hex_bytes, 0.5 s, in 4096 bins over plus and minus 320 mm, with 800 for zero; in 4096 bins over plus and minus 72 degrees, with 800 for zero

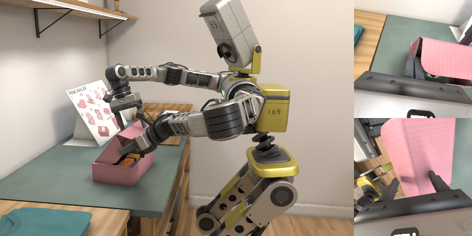R -161 321 1113, 29 95 -8, -92 30 26, 80. L -180 373 991, -82 53 23, 29 3 96, 2. Base. Camera 499, 0 25 97, 100 -1 0

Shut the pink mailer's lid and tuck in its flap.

7FE8008047F48017FE4708127CD7157FE64E7F1E26800800800
